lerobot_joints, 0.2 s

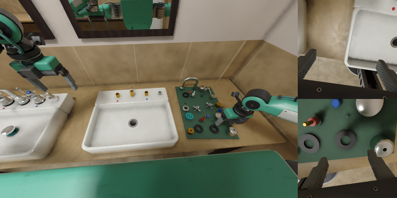R joints 67 97 -84 132 81 -75 38, 348 -451 112, 0 1 -100, -3 -100 -1, 72. L joints 102 68 -77 121 -73 108 -124, 446 332 351, 0 1 -100, 0 -100 -1, 110. Torso joints 644. Base. Camera 130 -6 630, 63 -5 -77, -8 -100 0
{"right_j1.pos": 66.9, "right_j2.pos": 96.7, "right_j3.pos": -84.0, "right_j4.pos": 131.9, "right_j5.pos": 80.8, "right_j6.pos": -75.1, "right_j7.pos": 38.1, "right_grip.pos": 65, "left_j1.pos": 101.8, "left_j2.pos": 67.9, "left_j3.pos": -77.3, "left_j4.pos": 121.4, "left_j5.pos": -73.5, "left_j6.pos": 107.8, "left_j7.pos": -123.6, "left_grip.pos": 100, "t1.pos": 644.1, "forward.pos": 0.0, "left.pos": 0.0, "turn_left.pos": 0.0}

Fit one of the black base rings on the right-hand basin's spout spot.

{"right_j1.pos": 69.6, "right_j2.pos": 95.7, "right_j3.pos": -86.2, "right_j4.pos": 131.9, "right_j5.pos": 80.3, "right_j6.pos": -76.3, "right_j7.pos": 38.0, "right_grip.pos": 65, "left_j1.pos": 101.8, "left_j2.pos": 67.9, "left_j3.pos": -77.3, "left_j4.pos": 121.4, "left_j5.pos": -73.5, "left_j6.pos": 107.8, "left_j7.pos": -123.5, "left_grip.pos": 100, "t1.pos": 644.0, "forward.pos": -0.1, "left.pos": 0.1, "turn_left.pos": 0.0}
